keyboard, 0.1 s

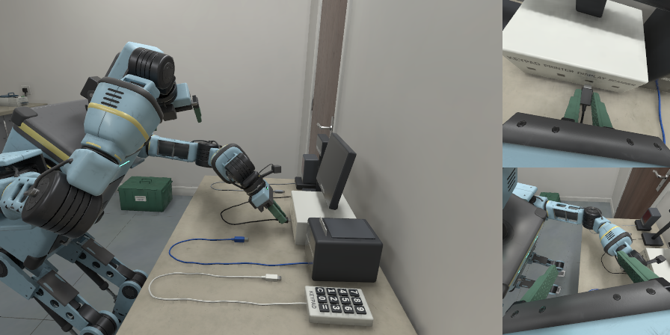R -196 155 812, 3 66 75, 97 -19 13, 110. L 109 460 863, 65 76 -4, -6 0 -100, 20. Base. Camera 506, 1 33 95, 100 -3 0

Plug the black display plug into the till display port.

L> d3 x20
